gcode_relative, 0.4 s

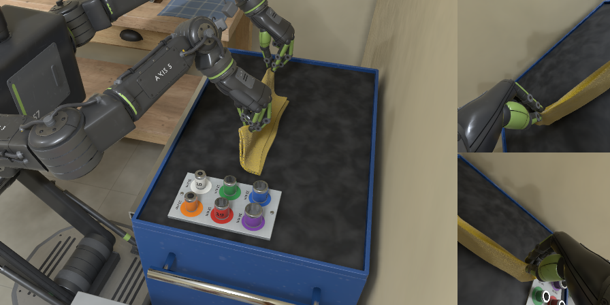R 567 62 1075, 0 0 -100, 99 10 0, 0, tips 16 40 125, 24 53 126, 5 51 125, -10 43 56, -22 42 51. L 556 294 1074, 0 0 -100, -100 2 0, 0, tips 15 -38 126, 25 -49 125, 6 -50 126, -10 -43 56, -22 -42 51. Base. Camera 750 -621 1674, -23 68 -70, 95 32 0

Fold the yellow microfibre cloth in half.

T1 G91 G1 X-52.3 Y-1.6 Z-47.4 A-0.1 B-0.2 C0.0 S0.0
T2 G91 G1 X-53.5 Y-2.7 Z-47.2
